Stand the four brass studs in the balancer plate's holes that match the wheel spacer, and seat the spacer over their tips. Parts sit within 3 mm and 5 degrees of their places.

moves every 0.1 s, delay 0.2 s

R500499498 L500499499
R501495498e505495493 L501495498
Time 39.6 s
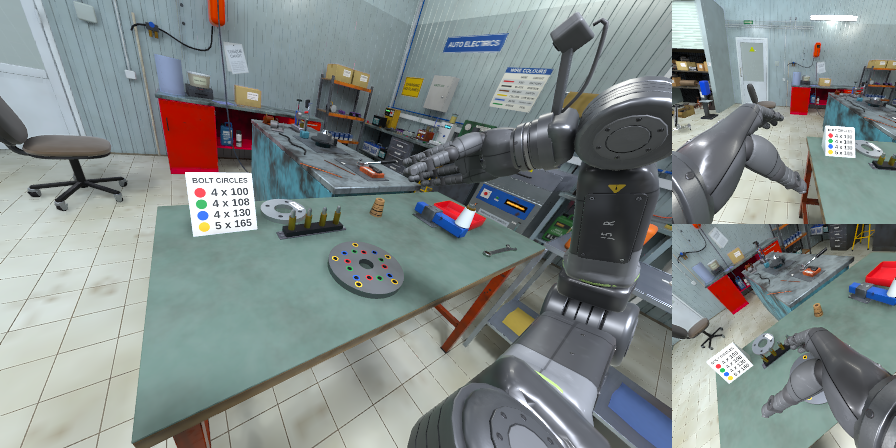C530 R538523344417554514526515595096t515488623i521606624m504606625r487607622l472604602e613560308 L425521269519562576574542447096t515512623i521394624m504394625r487393622l472396602e392560185 E448521

R502487497501500501500e511483484 L502487497e504492502
R503477496e517470477 L503477495501500501500e508485501
R503471496e517461478 L503470495e510480501
R501469497e514458482 L501469497e510478501
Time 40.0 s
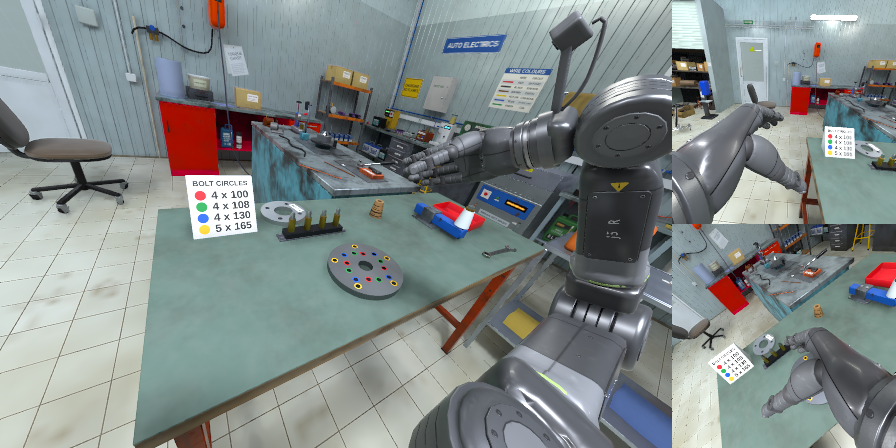C529 R537523345417554514526515595096t515488623i521606624m504606625r487607622l472604602e614561307 L424520270519562576574542447096t515512623i521394624m504394625r487393622l472396602e392561187 E448521

R499471499e511461487 L499473500e509479501
R497475500e510464489 L497476501e509481501
R497479501e510466488 L497481501e509485499
R497486501500500499500e511469486 L496487501500500499500e508491498
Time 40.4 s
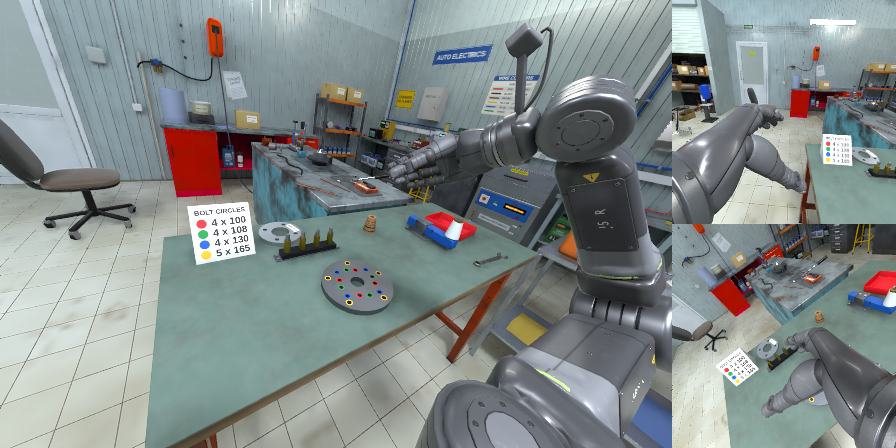C527 R530525350417554514525515596096t515488623i521606624m504606625r487607622l472604602e612558306 L418522274518562577574543448096t515512623i521394624m504394625r487393622l472396602e389565192 E448521

R497493501e508479488 L496496501e505498500
Le502503501
R498500500
hold
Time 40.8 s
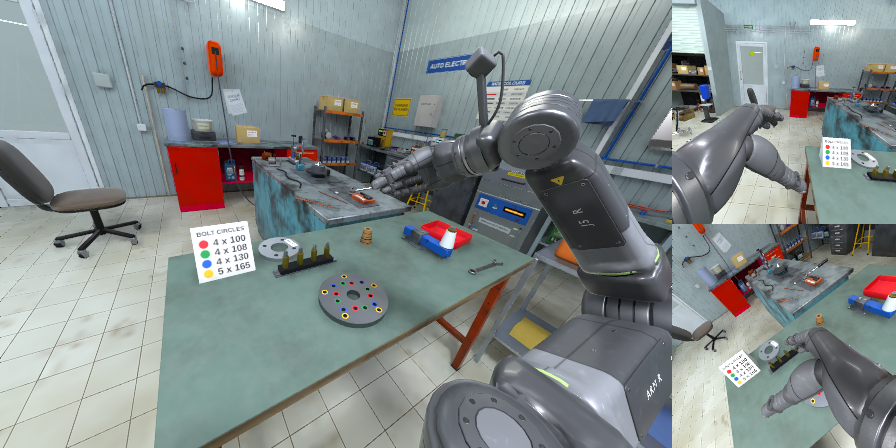C526 R524529354417554513525515596096t515488623i521606624m504606625r487607622l472604602e611555305 L412526278518562576574543448096t515512623i521394624m504394625r487393622l472396602e387570195 E448521

hold
hold
B499498498
B497491492
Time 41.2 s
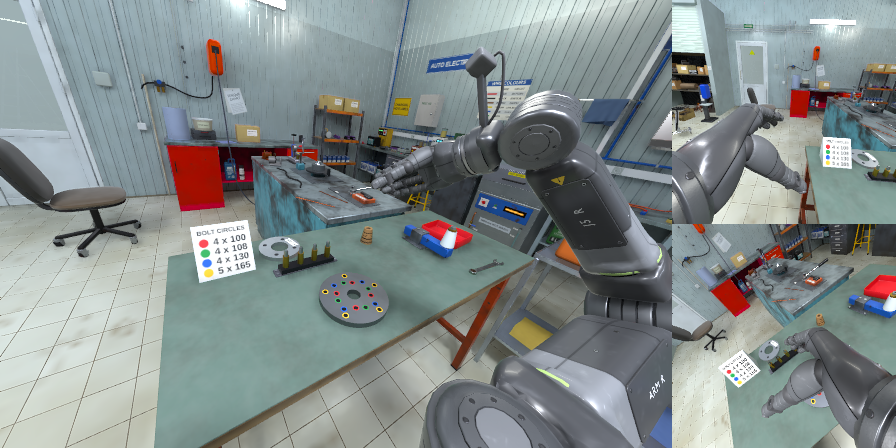C526 R525529354417554513525515596096t515488623i521606624m504606625r487607622l472604602e611555304 L412526278518562576574543448096t515512623i521394624m504394625r487393622l472396602e388571195 E448521

R499499500499500500500 B494482483
B490472474
B486464466
B483456459
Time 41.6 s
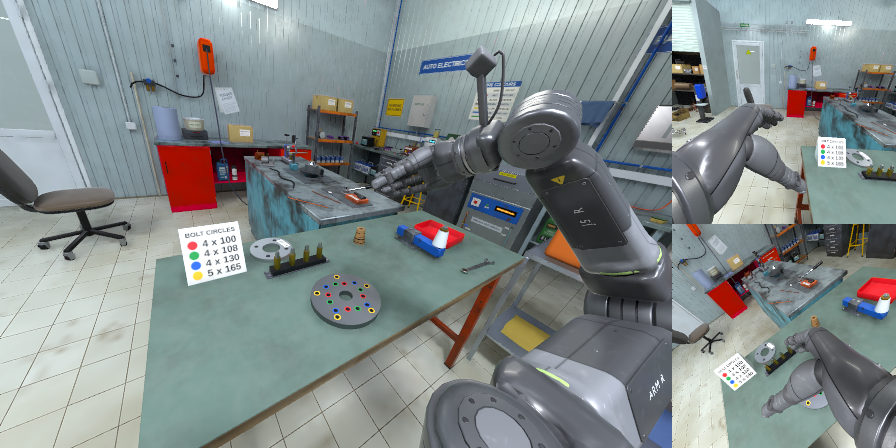C526 R525529354417555513525515596096t515488623i521606624m504606625r487607622l472604602e610555305 L413526278518562577574542448096t515512623i521394624m504394625r487393622l472396602e388571194 E448521

B481451453
R502499499 B479446448
B477443445
B476439442
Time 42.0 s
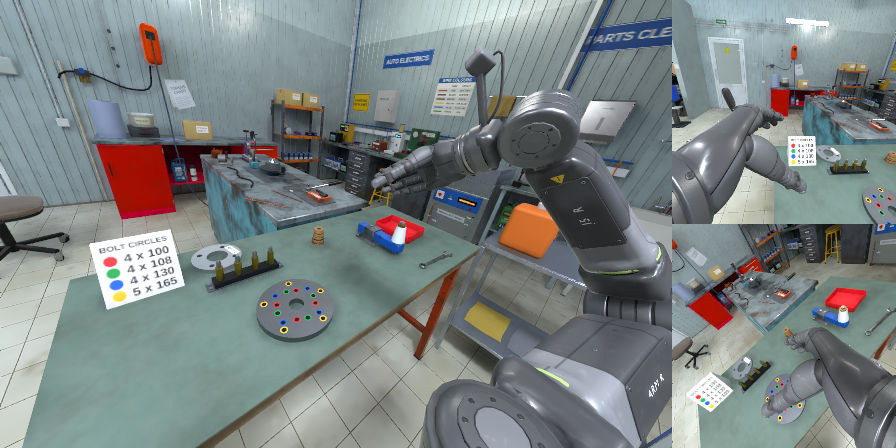C526 R525529354417554513525515596096t515488623i521606624m504606625r487607622l472604602e607554305 L413526278518562576574542448096t515512623i521394624m504394625r487393622l472396602e386571191 E448521

B475438441
B475437440
B475440442
B477442444
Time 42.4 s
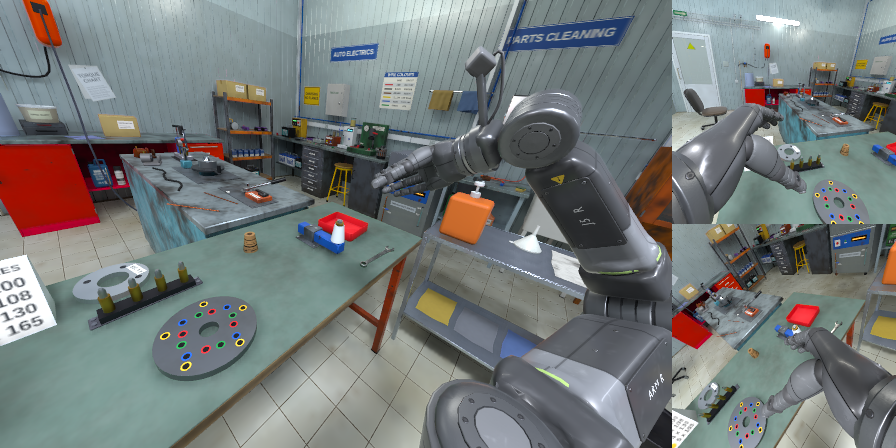C526 R525529354417554513525516596096t515488623i521606624m504606625r487607622l472604602e606554304 L412526278518562576574542448096t515512623i521394624m504394625r487393622l472396602e386571190 E448521

B478446448
B481451454
B484457460
B487464466
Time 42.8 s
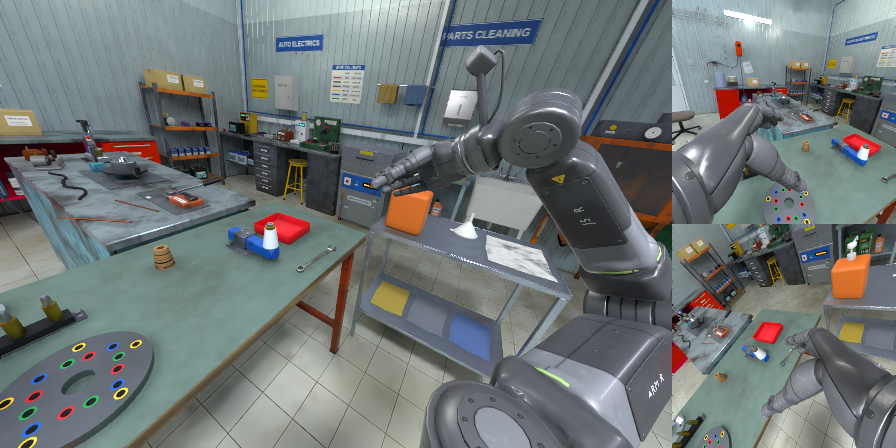C526 R524529354417554513525516596096t515488623i521606624m504606625r487607622l472604602e607554304 L412526278518562576574543448096t515512623i521394624m504394625r487393622l472396602e385571190 E448521

B489472473
B493482482
B497491491
hold
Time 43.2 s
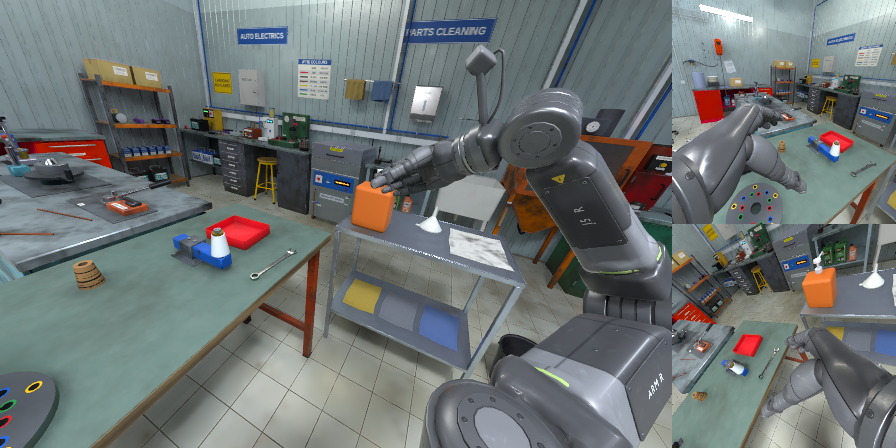C526 R524529354417554513525516596096t515488623i521606624m504606625r487607622l472604602e608554304 L412526278518562576574543448096t515512623i521394624m504394625r487393622l472396602e386571192 E448521

hold
hold
hold
hold
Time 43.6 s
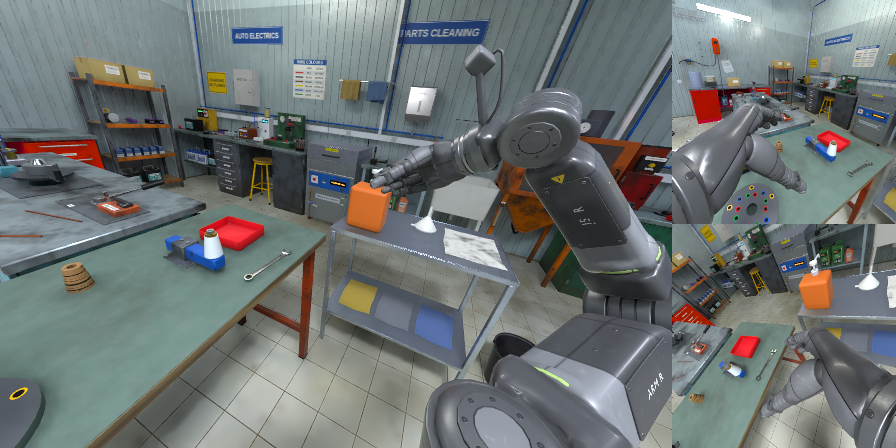C526 R524529354417555513525515596096t515488623i521606624m504606625r487607622l472604602e611554305 L412526278518562577574542448096t515512623i521394624m504394625r487393622l472396602e388571195 E448521

hold
hold
hold
hold
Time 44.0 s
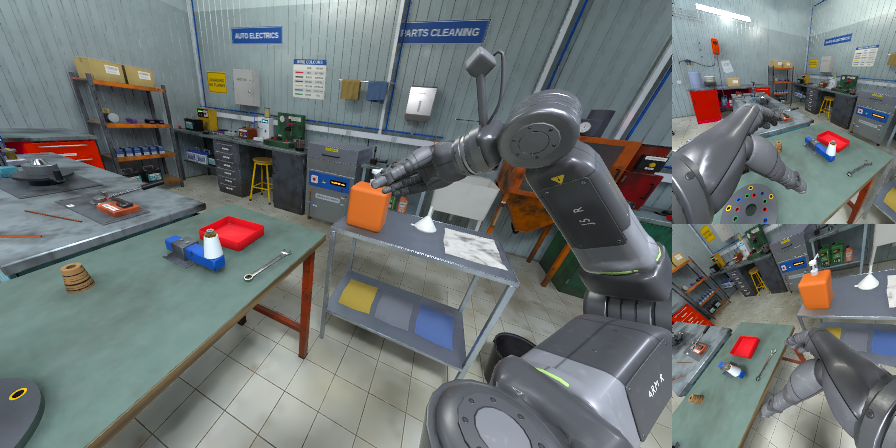C526 R525529354417554513525516596096t515488623i521606624m504606625r487607622l472604602e611554304 L412526278518562576574543448096t515512623i521394624m504394625r487393622l472396602e387571195 E448521

hold
hold
E508501
E528503
E558505
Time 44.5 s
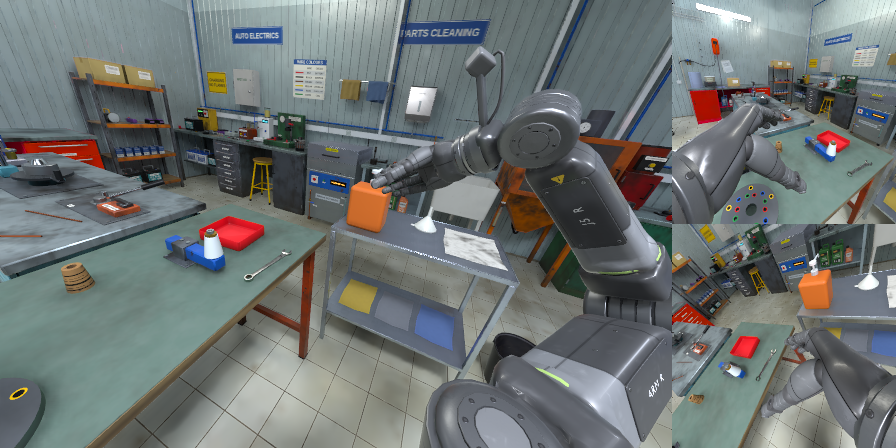C526 R525529354417554513525516596096t515488623i521606624m504606625r487607622l472604602e611554305 L412526278518562576574543448096t515512623i521394624m504394625r487393622l472396602e388571195 E448521

E590508
E619511
E642513
E656515
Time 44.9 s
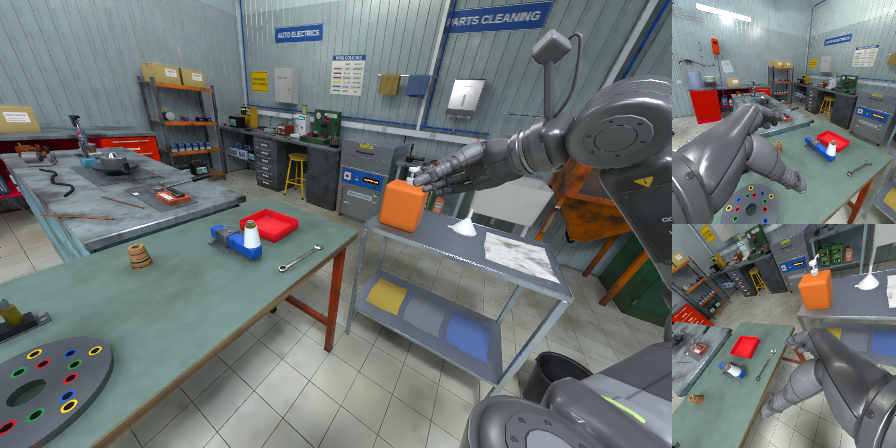C528 R548528347421554529543515589096t515488623i521606624m504606625r487607622l472604602e624554282 L424525294533562572563543435096t515512623i521394624m504394625r487393622l472396602e383570217 E459522

E660515
E652515
E636513
E612510
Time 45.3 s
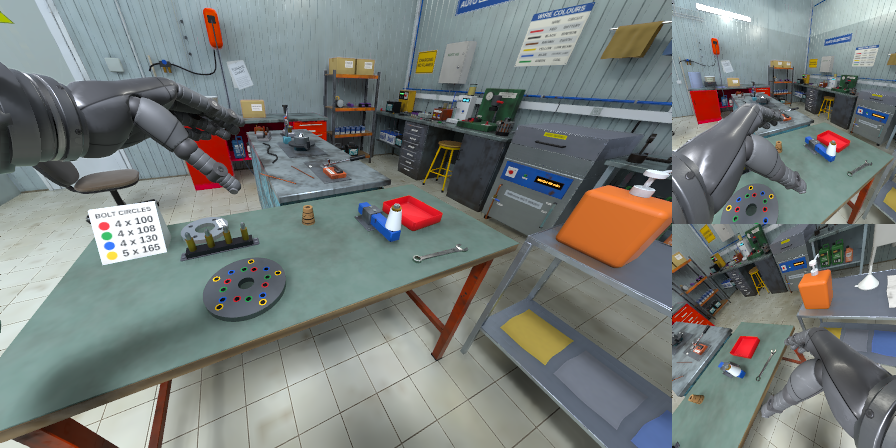C533 R609526297453554569587515547096t515488623i521606624m504606625r487607622l472604602e631552200 L476523327568562539513543410096t515512623i521394624m504394625r487393622l472396602e399568288 E495525

E580507
hold
hold
hold
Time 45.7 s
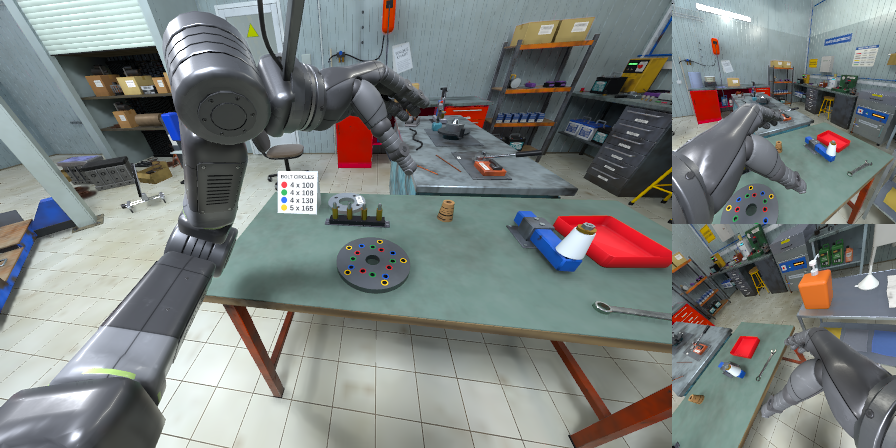C535 R629525235493554584599515498096t515488623i521606624m504606625r487607622l472604602e600551139 L528523326579562500467543416096t515512623i521394624m504394625r487393622l472396602e441567330 E524528

hold
hold
hold
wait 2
Lr500504501
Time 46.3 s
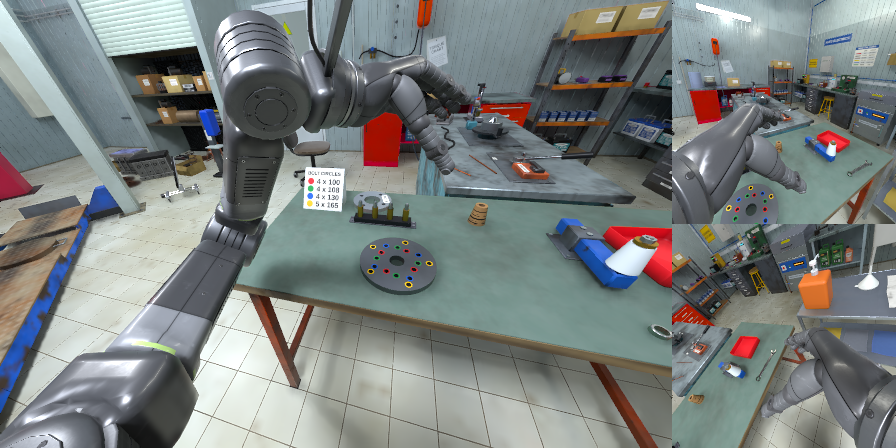C535 R629525226499554584598515491096t515488623i521606624m504606625r487607622l472604602e594551132 L535523324578562495461543418096t515512623i521394624m504394625r487393622l472396602e449567334 E529529

Li501500500m501500500r500524499l501512505
Li502500500m502500500r501557481l505543504
Li502500500r502559455l507562480
Lr502536452l505548456
Lr501510469l502520458
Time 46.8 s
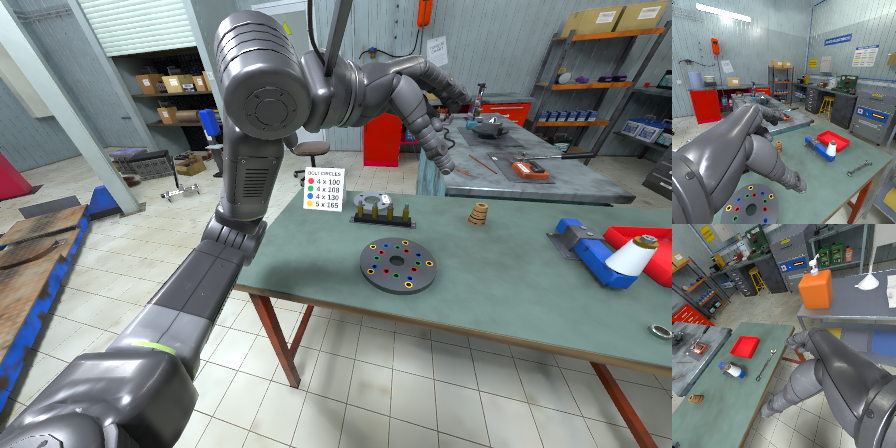C535 R629525226499554584598515491096t515488623i521606624m504606625r487607622l472604602e594551132 L535523324578562495461543418096t515512623i523395624m505394625r488439612l475427609e449567334 E529529

Ll500502477
Ll501500495
L498501503t500496501i500507501m500504500r501499495l501499497
L496505508499499500500t500491501i500512501m500509500
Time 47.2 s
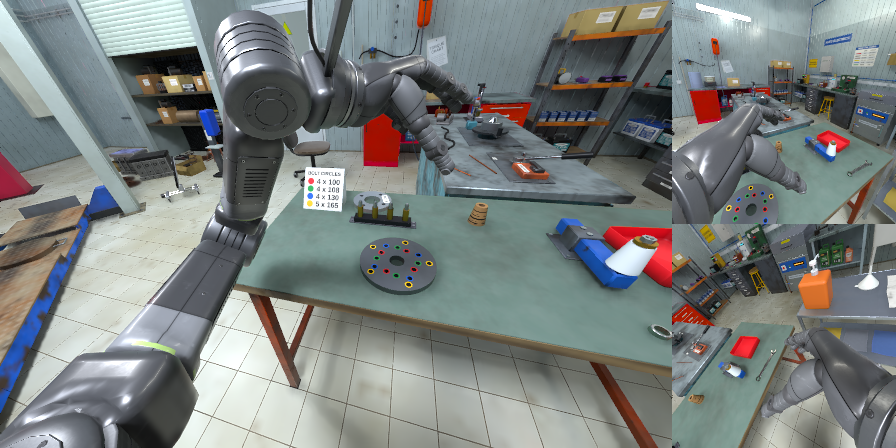C535 R629525226499554584598515491096t515488623i521606624m504606625r487607622l472604602e594551132 L535523324578562495461543418096t515512623i523394624m506394625r490460571l478462562e449567334 E529529

L494511517498498500500t500489501i501514501m500512500
L491519527497496500500t500487500i501512500m500512500r500500499
L488525536496495500500t500488500i500511500m500512500
L486530542495495501500t500488500i500511500m500512500
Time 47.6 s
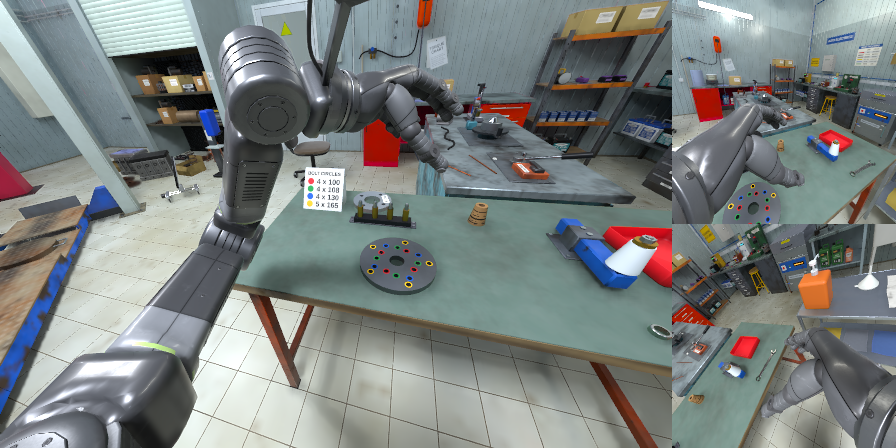C535 R629525226499554584598515491096t515488623i521606624m504606625r487607622l472604602e594551132 L534526328578562495462541417081t515502624i524409626m506405625r490459566l479461560e447569334 E529529

L486532545494494501500t500487500i500511500m500512500
L486533546494494501500t500489500i500505500m500511500
L486533546494494501500t500497500i500504500m500505500
L485533546495494501500t500498500m500503500
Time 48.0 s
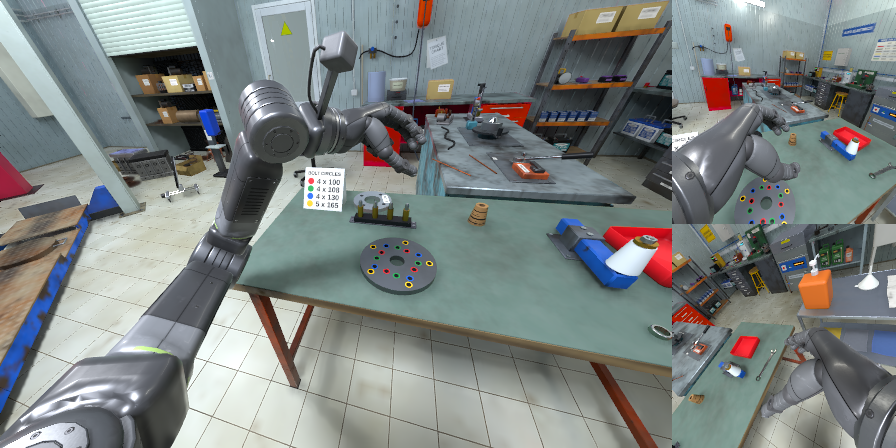C535 R629525226499554584598515491096t515488623i521606624m504606625r487607622l472604602e594551132 L529537344578562496468535412050t515486624i524423626m506420625r490460566l479461560e438579332 E529529

L485534547495493500500t500498500i500504500m500502500l500500499
L485534547494493500500t500501500i500501500m501501500
L485533546494493501500t500499500i500499500
L486533546494494501500t500499500i500499500
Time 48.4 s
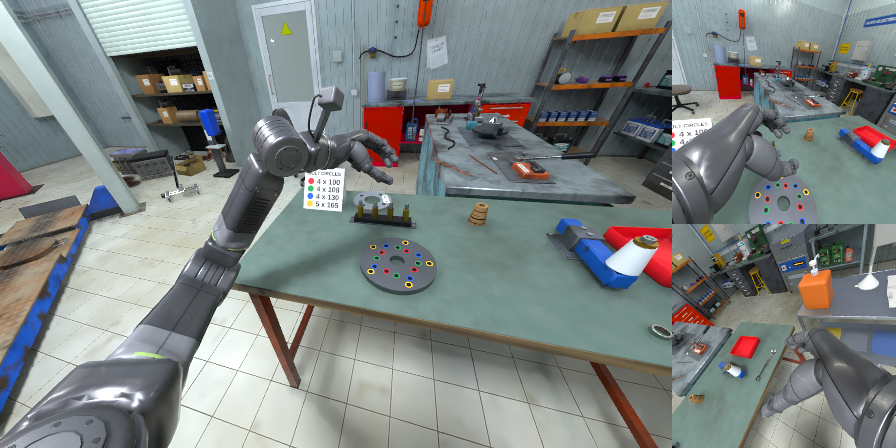C535 R629525226499554584598515491096t515488623i521606624m504606625r487607622l472604602e594551132 L524551362578563498475528407042t515482624i524426626m506425625r490460566l479461560e431587328 E529529

L486533546495494501500
L486534546494494501500
L485532545495493501500
L486533546495493501500
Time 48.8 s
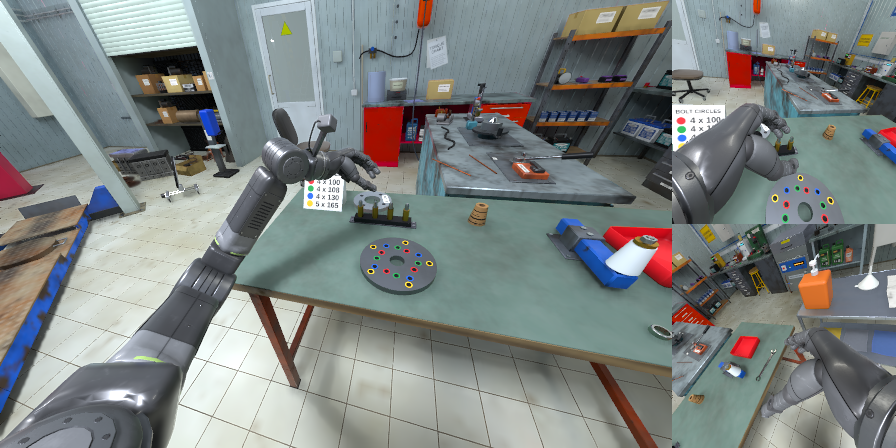C535 R629525226499554584598515491096t515488623i521606624m504606625r487607622l472604602e594551132 L518564380577564499482520404042t515482624i524425626m507425625r490460566l479461559e428592325 E529529

L486533546495493501500
L486533545494494500500
L486533544494494500500
L486535544495493501500
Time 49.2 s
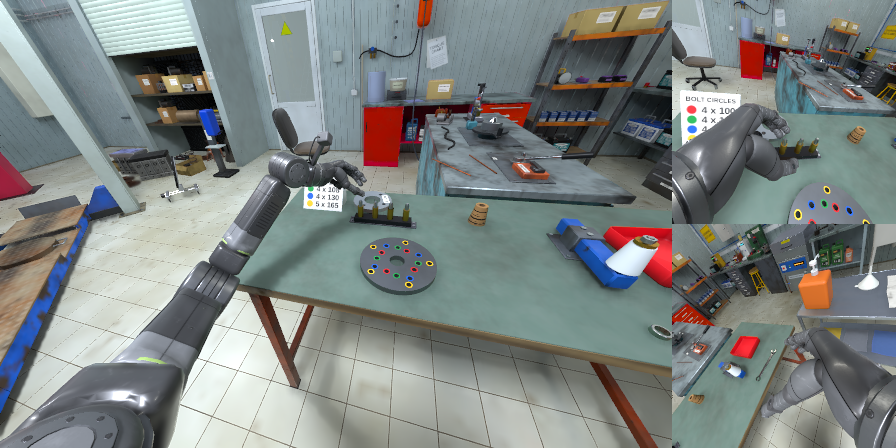C535 R629525226499554584598515491096t515488623i521606624m504606625r487607622l472604602e594551132 L513577397576565501491512401042t515482624i524425626m507425625r490460566l479461559e429594325 E529529

L488537540495493501500
L491539531495493501500
L493537522495494501500
L496530512497496501500
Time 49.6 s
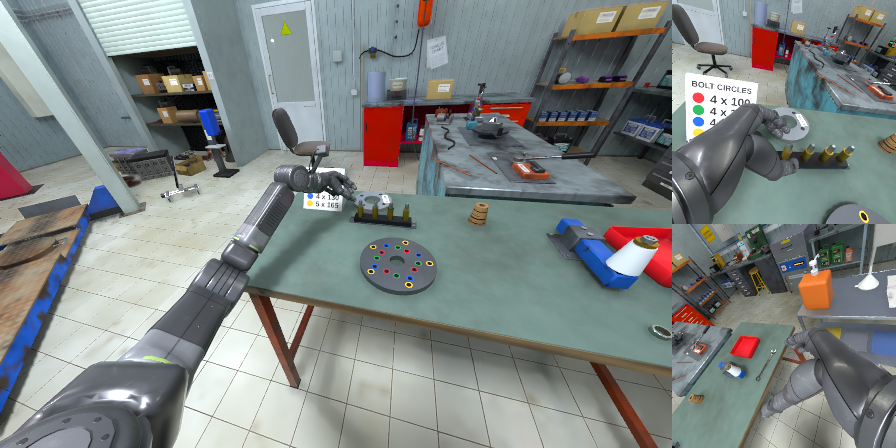C535 R629525226499554584598515491096t515488623i521606624m504606625r487607622l472604602e594551132 L508591414576566502499504400042t515482624i524425626m507425625r490460566l479461559e434594326 E529529

L498520505498497501500
L500509501
L500502500
hold
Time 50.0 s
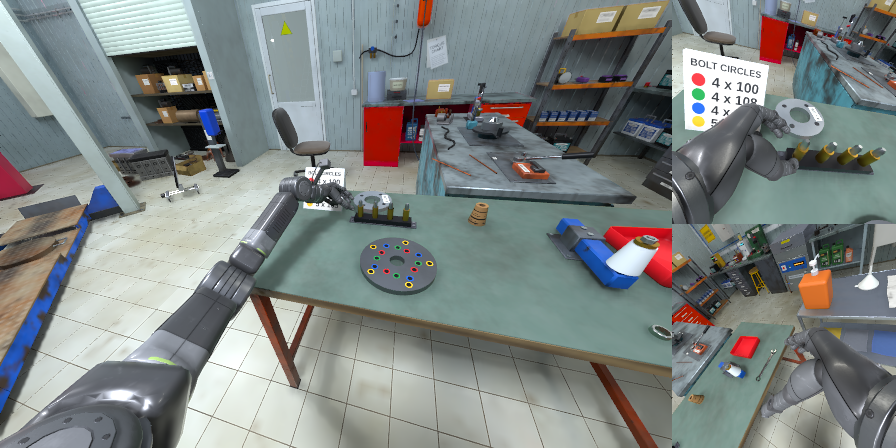C535 R629525226499554584598515491096t515488623i521606624m504606625r487607622l472604602e594551132 L506602418575567503504500400042t515482624i524425626m507425625r490460566l479461559e437595326 E529529

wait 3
L499498500
hold
hold
L499499500
hold
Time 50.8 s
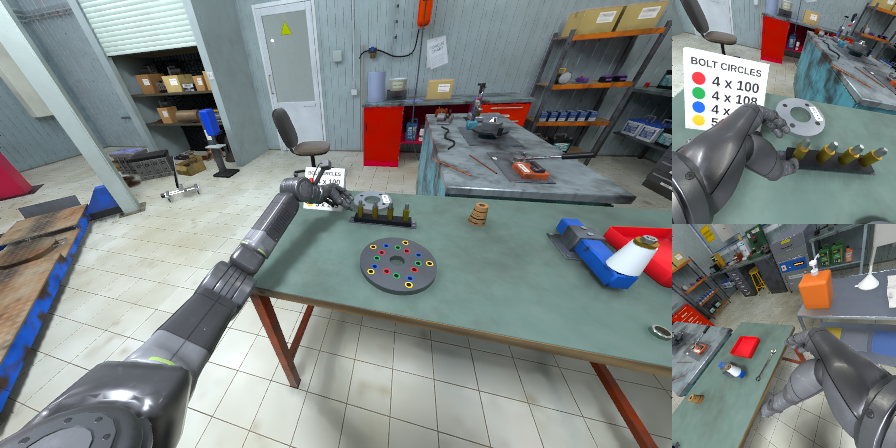C535 R629525226499554584598515491096t515488623i521606624m504606625r487607622l472604602e594551132 L507602418574567503504500400042t515482624i524425626m507425625r490460566l479461559e437595326 E529529

hold
L504503499t500496500i500505500m500504500
L509507499t500495500i500506500m500505500
L514512498t500495500i500506500m500505500
L516514498t500496500i500506500m500505500
L515513498t500496500i500506500m500505500
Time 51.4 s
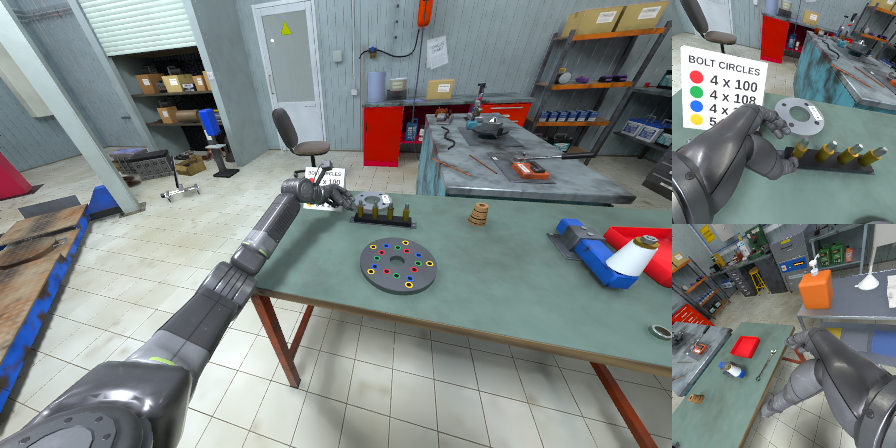C535 R629525226499554584598515491096t515488623i521606624m504606625r487607622l472604602e594551132 L508603418575567503504500400036t515479624i524429626m507428625r490460566l479461559e438596326 E529529

L512510499t500496500i500506500m500505500
L506505499t500495500i500506500m500505500
Lt499495500i500506500m500505500
Lt499495500m500505500
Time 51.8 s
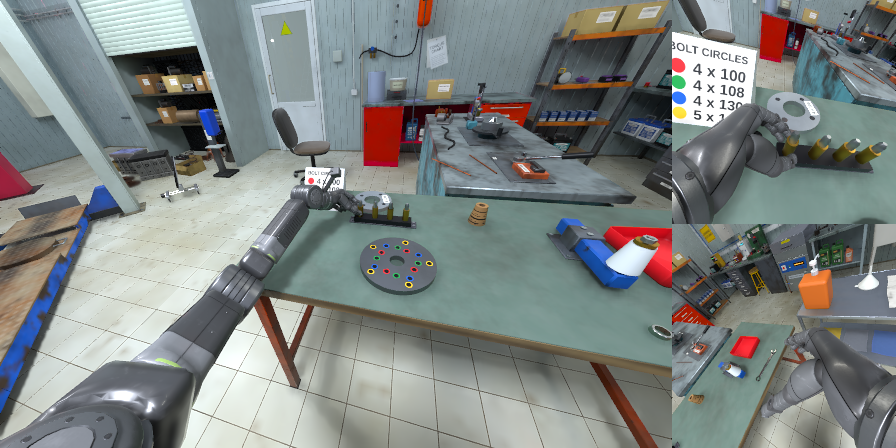C535 R629525226499554584598515491096t515488623i521606624m504606625r487607622l472604602e594551132 L514608418575567503504500400024t516474625i524436626m507434625r490460566l479461559e442598325 E529529

Lt500495500i500501499m500505500
Lt501496499i499504499m499502499
Lt501491497i499507498m499504498r500500498l500500499
Lt501486495i498510497m499506496r500500497l500500497
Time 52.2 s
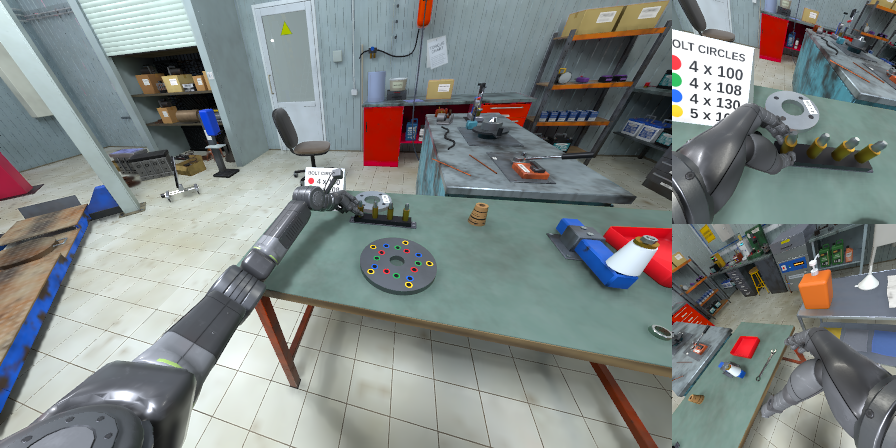C535 R629525226499554584598515491096t515488623i521606624m504606625r487607622l472604602e594551132 L514609417575567503504500400016t515470625i524440626m507439626r490460566l479461559e442598325 E529529

Ll501500497
Lt501485496i498510497m500507497r500500497
Lr500500497l501499498
Ll500500498
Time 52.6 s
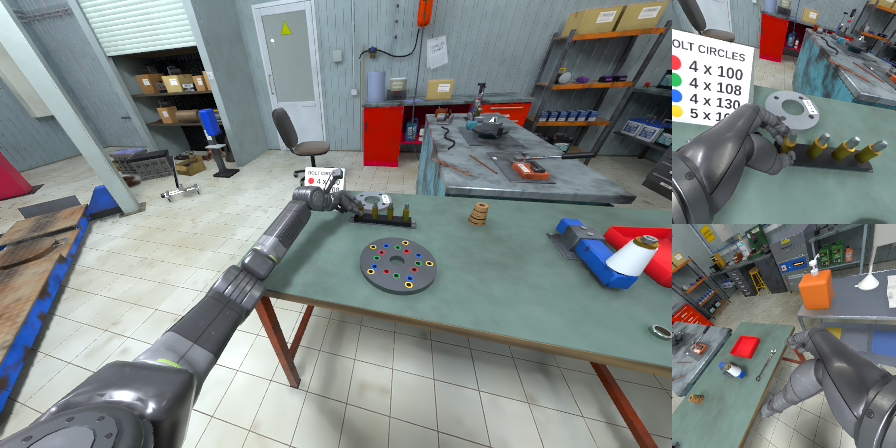C535 R629525226499554584598515491096t515488623i521606624m504606625r487607622l472604602e594551132 L514609417574567503504500400014t515469624i524441626m506439625r490460564l479461557e442598325 E529529

Li498509497r500500497l500500498
Ll500500498
L500496500r500499497l500499498
L500489500e497494503
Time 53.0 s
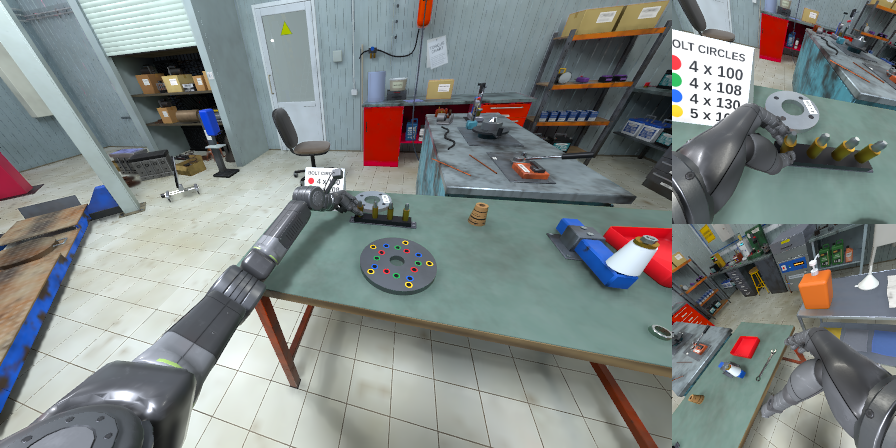C535 R629525226499554584598515491096t515488623i521606624m504606625r487607622l472604602e594551132 L514609417575567503504500400014t515469624i524441626m506439625r491460560l479460554e442598325 E529529

L501482497
L504478491r499499499l500499499
L511480479
L518483466499499500500
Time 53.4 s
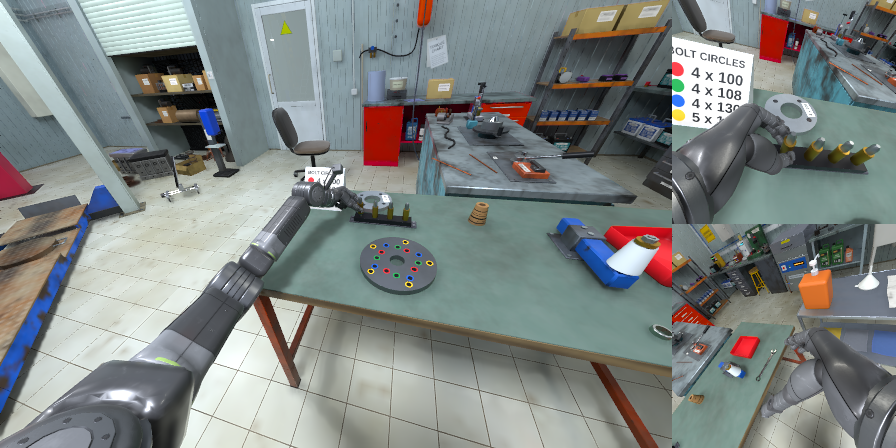C535 R629525225499554584598515491096t515488623i521606624m504606625r487607622l472604602e594551132 L515605417574567503504500400014t514469624i524442626m506439625r491459557l479459552e441596326 E529529

L523490456499498500500r500499499
L526494452499497500500
L526497451499498501500
L527498451499498501500
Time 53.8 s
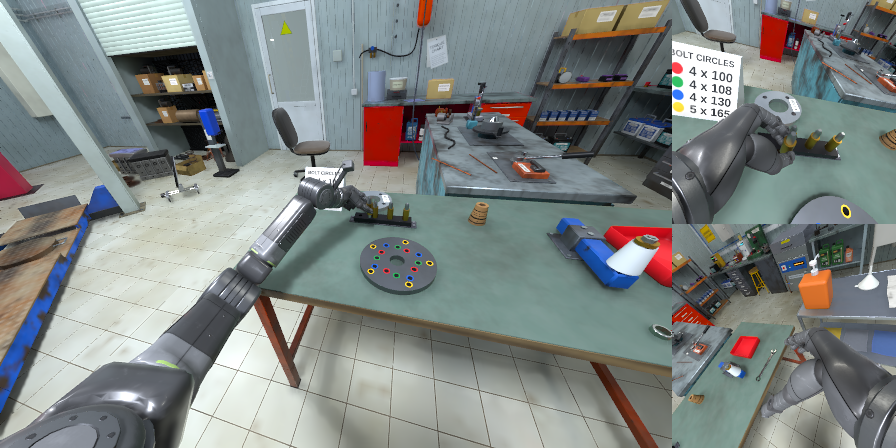C535 R629525226499554584598515491096t515488623i521606624m504606625r487607622l472604602e594551132 L522599403574567504506499400014t514469624i524442626m506439625r490458556l478458551e439599324 E529529

L527499451499498501500
L527500451499498500500
L527501451498498500500e513511493
L527503451498498500500t503485495m500506498l500500499
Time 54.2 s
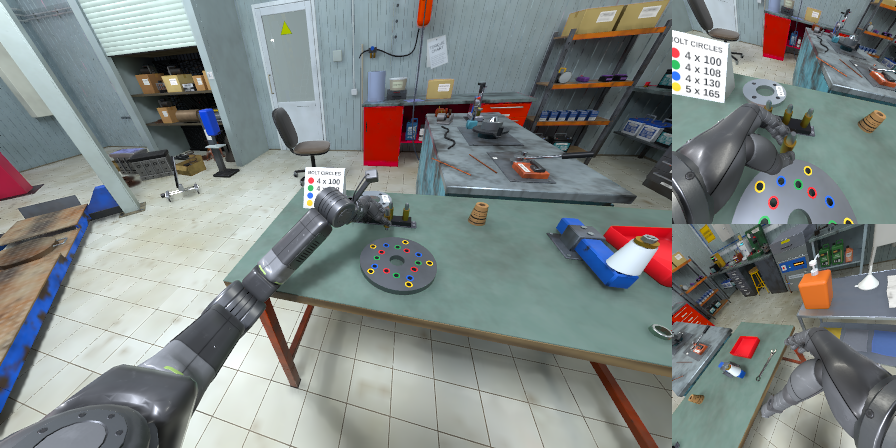C535 R629525226499554584598515491096t515488623i521606624m504606625r487607622l472604602e594551132 L532599384573568506510498401014t514469624i524442626m506439625r490458556l478458551e441606321 E529529

L525505454499498501500
L522508459499498501500
L517509469
L511511481
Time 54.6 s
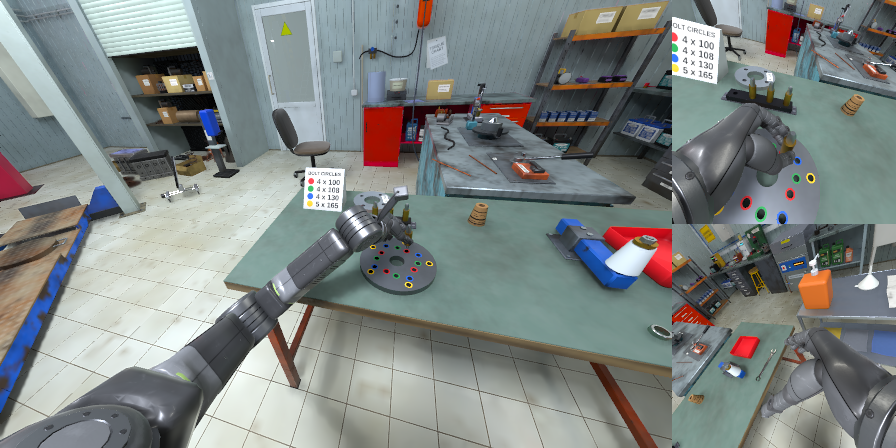C535 R629526226499554584598516491096t515488623i521606624m504606625r487607622l472604602e594551132 L543601366573568508513497401014t515469624i524442626m507439625r490458556l478458551e447611318 E529529

L504510491499500500500
hold
L499501500
hold
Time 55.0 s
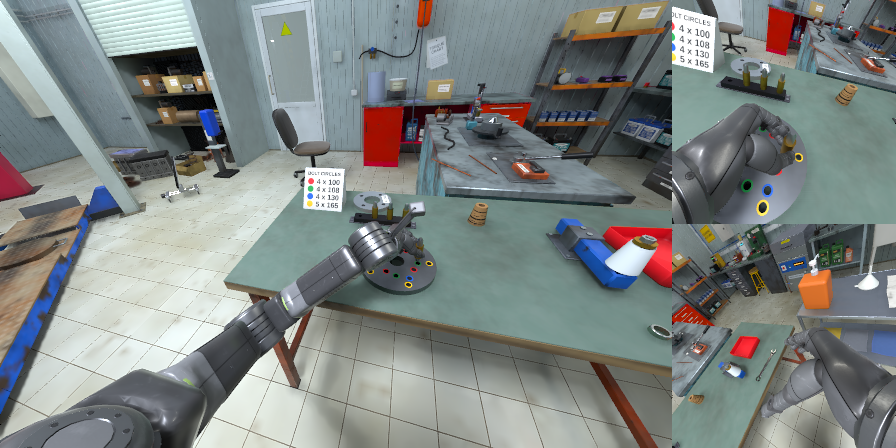C535 R629525226499554584598515491096t515488623i521606624m504606625r487607622l472604602e594551132 L547605359572569508514496401014t515469624i524442626m507439625r490458556l478458551e451615315 E529529

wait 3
L500501500500500502500
L502503500501500504500
L502504500
L500504500
